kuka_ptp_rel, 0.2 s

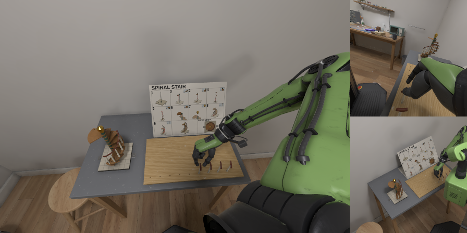R joints -56 112 110 33 72, 310 -268 109, -26 28 -92, 47 87 13, 6, tips 15 32 124, 16 61 125, 6 44 74, -10 41 66. Torso joints 726. Base. Head -29 46. Camera 121 -39 683, 61 -33 -72, -48 -88 0

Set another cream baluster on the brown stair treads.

PTP_REL {A1 -1.15, A2 -0.52, A3 2.28, A4 -6.99, A5 -1.51}
GRIP(5.5)
